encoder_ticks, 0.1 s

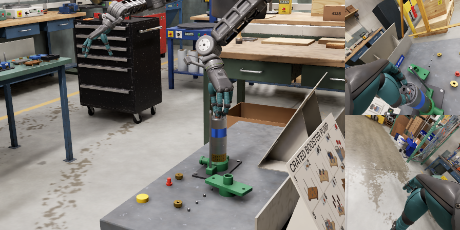R joints 67 44 -79 99 -138 67 -119, 612 -174 291, 0 0 -100, 100 0 0, 96, tips 15 -12 123, 21 106 124, 4 106 125, -13 107 122. L joints 12 104 -57 114 -131 68 -43, 289 630 211, 0 0 -100, 15 -99 0, 23, tips 16 -27 124, 24 -65 125, 6 -66 126, -10 -43 55. Torso joints 470. Base. Camera 773 2032 663, -22 -93 -30, -97 23 -2
2815,2552,1146,3175,473,2807,694,96,15,-12,123,21,106,124,4,106,125,-13,107,122,2189,3227,1404,3344,558,2817,1557,23,16,-27,124,24,-65,125,6,-66,126,-10,-43,55,470,0,0,2048

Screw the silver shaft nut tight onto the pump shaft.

2815,2552,1146,3175,473,2807,694,96,15,-12,123,21,106,124,4,106,125,-13,107,122,2222,3135,1464,3245,709,3005,1684,24,16,-28,124,25,-66,125,6,-67,126,-10,-41,62,470,0,0,2048
